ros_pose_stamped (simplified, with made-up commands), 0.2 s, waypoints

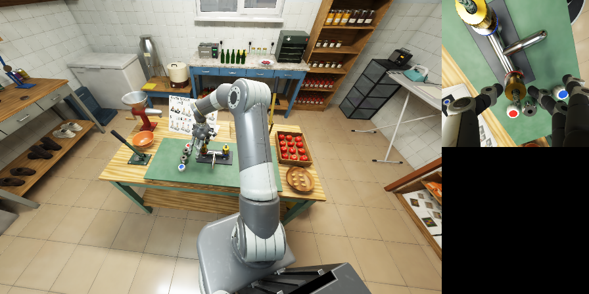R 663 28 169, -2 3 -100, -61 79 4, 50, tips 0 -37 176, 30 101 173, 0 36 178, -30 101 173. Base. Head -19 49. Camera 14 131 897, 62 -21 -75, -33 -94 0
pose: {position: {x: 0.6629, y: 0.0284, z: 0.1694}, orientation: {x: 0.322, y: -0.947, z: -0.019, w: 0.007}}
gripper: {position: 0.0496}
thumb: {thumb_x: 0.0000, thumb_y: -0.0374, thumb_z: 0.1758}
index: {index_x: 0.0303, index_y: 0.1007, index_z: 0.1735}
middle: {middle_x: 0.0000, middle_y: 0.0355, middle_z: 0.1781}
ring: {ring_x: -0.0303, ring_y: 0.1006, ring_z: 0.1734}
base: {forward: 0.0000, left: 0.0000, turn_left: 0.000}
head: {pan: -0.334, tilt: 0.855}

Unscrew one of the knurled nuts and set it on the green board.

pose: {position: {x: 0.6621, y: 0.0284, z: 0.1698}, orientation: {x: 0.100, y: -0.995, z: -0.020, w: 0.002}}
gripper: {position: 0.0562}
thumb: {thumb_x: 0.0000, thumb_y: -0.0412, thumb_z: 0.1758}
index: {index_x: 0.0303, index_y: 0.1172, index_z: 0.1628}
middle: {middle_x: 0.0000, middle_y: 0.0392, middle_z: 0.1781}
ring: {ring_x: -0.0303, ring_y: 0.1190, ring_z: 0.1616}
base: {forward: 0.0001, left: 0.0000, turn_left: 0.000}
head: {pan: -0.332, tilt: 0.857}
